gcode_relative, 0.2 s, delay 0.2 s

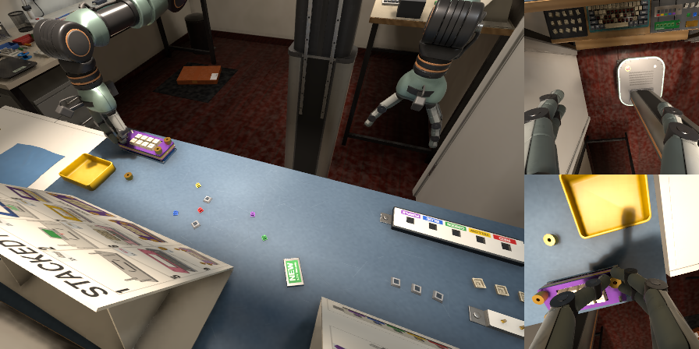R 418 -393 49, 0 0 -100, -23 -97 0, 4, tips 0 -10 145, 12 7 146, -12 16 146. L 173 263 62, -1 -1 -100, -13 -99 1, 126, tips 0 75 145, 12 -74 147, -12 -74 147. Base. Camera 757 151 471, -61 -27 -75, -37 93 -3

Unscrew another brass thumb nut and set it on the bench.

T1 G91 G1 X-1.3 Y-0.3 Z-0.2 A-0.4 B0.0 C24.5 S0.0
T1 M100 (thumb) 0.0 -1.1 0.7
T1 M100 (index) 0.0 3.6 2.0
